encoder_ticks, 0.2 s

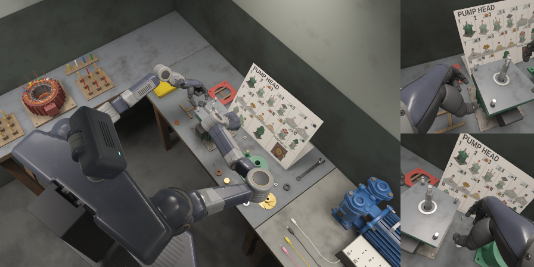R joints 27 79 -94 87 42 -72 90, 589 -73 177, 6 17 -98, 95 -31 1, 30, tips 25 16 124, 17 79 125, 6 43 75, -10 40 66, -21 39 59. L joints 28 56 -51 59 69 -62 3, 645 108 165, -15 -48 -87, -96 29 0, 30, tips 15 -16 125, 15 -78 126, 6 -44 73, -10 -40 65, -21 -39 58. Torso joints 574. Base. Camera -111 -495 1466, 40 33 -86, 59 -81 -3
2350,2948,979,3040,2528,1231,3075,30,25,16,124,17,79,125,6,43,75,-10,40,66,-21,39,59,2369,2686,1464,2722,2838,1341,2081,30,15,-16,125,15,-78,126,6,-44,73,-10,-40,65,-21,-39,58,574,0,0,2048

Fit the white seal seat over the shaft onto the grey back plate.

2388,2969,1001,3078,2555,1210,3050,31,15,14,124,16,78,125,6,43,75,-10,40,65,-21,39,59,2378,2715,1482,2709,2855,1308,2068,31,15,-15,124,15,-79,126,6,-44,74,-10,-40,65,-21,-39,60,574,0,0,2048
